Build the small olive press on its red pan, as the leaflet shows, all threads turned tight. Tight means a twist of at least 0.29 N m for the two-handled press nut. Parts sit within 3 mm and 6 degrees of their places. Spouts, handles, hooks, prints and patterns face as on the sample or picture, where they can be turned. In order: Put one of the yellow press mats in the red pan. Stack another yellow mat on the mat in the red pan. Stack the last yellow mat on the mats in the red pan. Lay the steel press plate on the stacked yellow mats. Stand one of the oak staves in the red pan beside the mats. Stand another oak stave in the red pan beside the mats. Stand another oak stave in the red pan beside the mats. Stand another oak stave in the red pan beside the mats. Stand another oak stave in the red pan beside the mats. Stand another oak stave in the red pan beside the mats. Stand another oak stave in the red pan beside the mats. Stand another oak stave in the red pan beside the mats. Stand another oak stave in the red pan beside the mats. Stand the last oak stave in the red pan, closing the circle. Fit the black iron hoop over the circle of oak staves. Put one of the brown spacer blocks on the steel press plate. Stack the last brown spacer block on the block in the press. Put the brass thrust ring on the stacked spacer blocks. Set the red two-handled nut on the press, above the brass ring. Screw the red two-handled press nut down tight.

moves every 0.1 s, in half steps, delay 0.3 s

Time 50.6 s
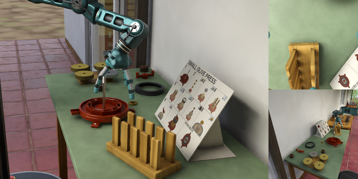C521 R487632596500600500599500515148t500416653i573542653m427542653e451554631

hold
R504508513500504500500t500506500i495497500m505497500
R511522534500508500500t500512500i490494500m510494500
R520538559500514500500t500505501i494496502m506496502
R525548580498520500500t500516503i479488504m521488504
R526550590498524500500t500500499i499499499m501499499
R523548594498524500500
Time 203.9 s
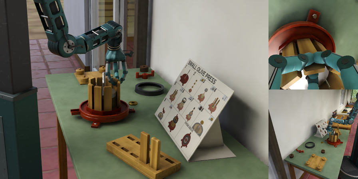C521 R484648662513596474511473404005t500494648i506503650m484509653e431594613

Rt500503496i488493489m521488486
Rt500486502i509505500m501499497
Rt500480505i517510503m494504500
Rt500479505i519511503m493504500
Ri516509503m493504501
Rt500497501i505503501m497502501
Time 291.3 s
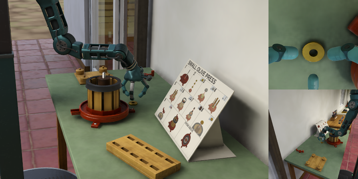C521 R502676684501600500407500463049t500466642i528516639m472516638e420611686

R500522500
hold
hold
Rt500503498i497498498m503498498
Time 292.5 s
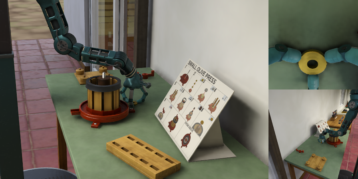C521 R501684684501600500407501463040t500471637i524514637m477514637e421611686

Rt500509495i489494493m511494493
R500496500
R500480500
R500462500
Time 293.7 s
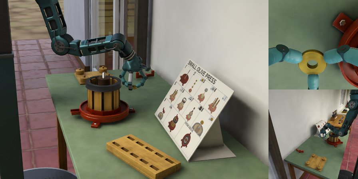C521 R500659680501600501407501464037t500473636i523513636m477513636e418611686

R462418451500504500500
R452428445500506500500
R442440441499504502500
R434450441499504502500
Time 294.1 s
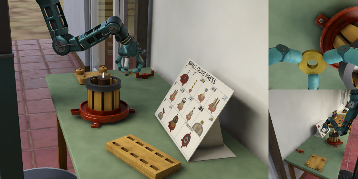C521 R495639670501600500406501465037t500473636i523513636m477513636e421611682

R426466440499506502500
R424482445499506502500
R437502461501506503500
R455516478
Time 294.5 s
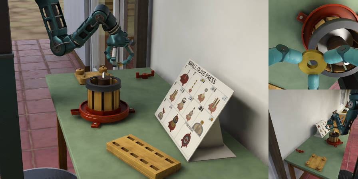C521 R481627658502600500405501469037t500473636i523513636m477513636e419610678

R478512490
R494504498
hold
R502500501
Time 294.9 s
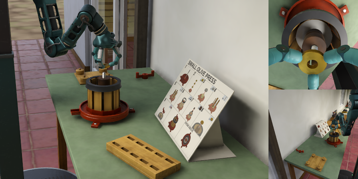C521 R469627650501600500404501472037t500473636i523513636m477513636e412612677

R500502500
R500514500498502499500
R500526500496502499500
R500526500
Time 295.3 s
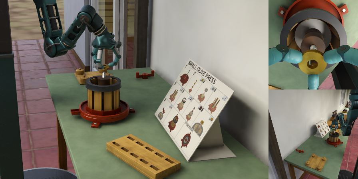C521 R469628650500600500404500472037t500473636i523513636m477513636e412612677

R500522500
R500522500
R500526500
R500528500
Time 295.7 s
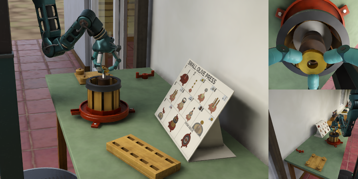C521 R469632650501600499404501473037t500473636i523513636m477513636e409613679

R499526502
R499516502
hold
hold
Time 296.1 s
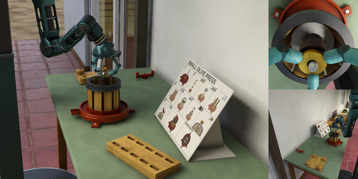C521 R469638650501600499404500473037t500473636i523513636m477513636e407613681

Rt500506497i492496496m508496495
Rt500502499i497499499m503498499
Rt500499500i501500500m499500500
Rt500499500i501501500m499501500
Rt500498500i502501500m498501500
Rt500498500i502501500m498501500
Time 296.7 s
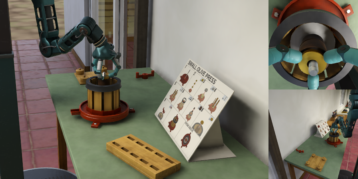C521 R469640650501600499404501473038t500472636i523513636m477513636e406614682

Rt500495502i505503502m494503502
Rm495503503
Ri504502502m495503503
Rm496503503
R500500500m495503503
R500488500m495503503
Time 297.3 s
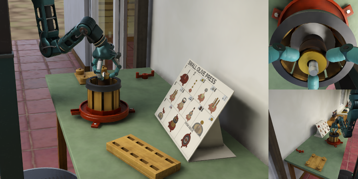C521 R469639650501600499404501473048t500467638i528516638m473515637e406614682

R500476500t500500501m495503503
R500472500m499500501
R499476502m502499499
R500486500
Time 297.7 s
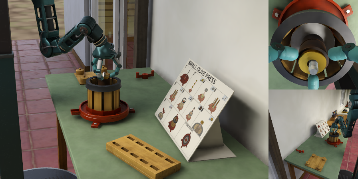C521 R469638650501600499404501473053t500466638i530517639m470517639e406614681

hold
hold
hold
Rt500498502i502501503m498501502
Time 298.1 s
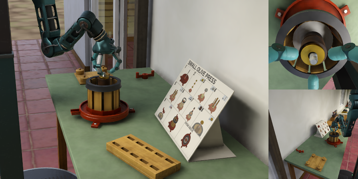C521 R469633650501600498404501473053t500466639i530517639m470518640e408613680

Rt500487509i511506510m489506509
Rt500470513i526515514m474515514
Rt500459511i536521511m463521511
Rt500464504i532519504m468519504
hold
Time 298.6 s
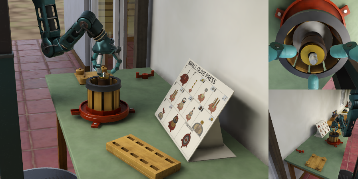C521 R469633650501600499404501473067t500458645i536521645m464521645e408613680

hold
Rt500497499
Rt500498500
Rt500499500
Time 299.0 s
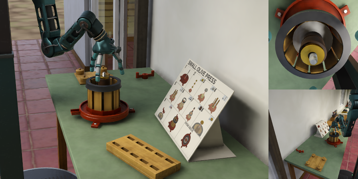C521 R469633650501600499404501473147t500418653i571541653m429541653e408613680

R502498501t500504500i499499500m501499500
R518492510498494499500t500511500i494496500m506496500
R536486523496486499500t500512500i490494500m510494500
R551488548496480501500t500510500i491495500m510494500
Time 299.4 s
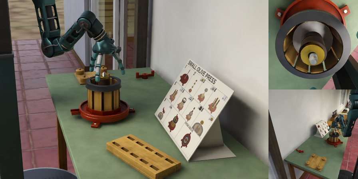C521 R469633650501600499404501473148t500415652i573542653m427542652e408613680

R560492570497478501500t500507500i491495500m509495500
R554502587500480500500t500505500i491495500m510494500
R541514593502482501500t500504500i491495500m510494500
R527522597504484501500t500505500i491495500m510494500
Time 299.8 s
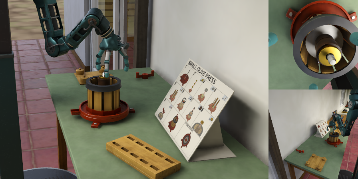C521 R478631658501600496408499462127t500429653i563536653m438536653e413612679

R518526600504486501500t500507500i491495500m510494500
R511528600502486501500t500508500i491495500m510494500
R510530599503486499500t500508500i491495500m510494500
R508532598503486499500t500508500i490494500m510494500
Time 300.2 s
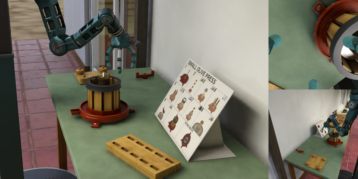C521 R486634679500600497413499450106t500435653i552530653m450529653e417612684

R506532598502488501500t500508500i490494500m510494500
R503532599502486501500t500508500i490494500m511494500
R505532599503486499500t500510500i489494500m506497500
R505530599503486499500t500512500i495497500m505497500
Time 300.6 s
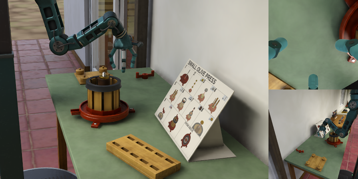C521 R488641700500600498419498441081t500445653i541524653m461522653e415612690

R505530599504486499500t500512500i494497500m504498500
R505530599502488501500t500509500i498499500m501499500
R505528599502488501500t500503499i492495498m507496498
R503528601503486499500t500502500i499499500m501500500
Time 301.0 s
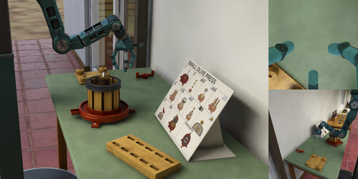C521 R489648723500600498426499433059t500458653i531518653m470518653e415612695

R501530600503486499500t500503499i497498499m502499499
R501528600503488499500t500508499i493496498m506496498
R501528600503488499500t500503500i502501500m499501500
R501528598501488498500
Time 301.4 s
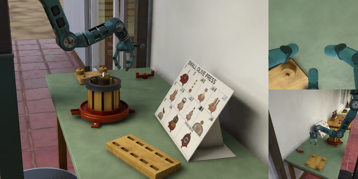C521 R490655745499600499433499426048t500464652i526515652m474515652e420610702

R501526594501488498500i505503501
R501520575503490499500
R499514551503494499500
R500506525
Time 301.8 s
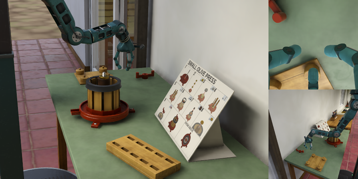C521 R490661767500600499440499420046t500468652i527515652m474515652e426606712

R499500508502498501500
hold
R501500498500500500500
hold
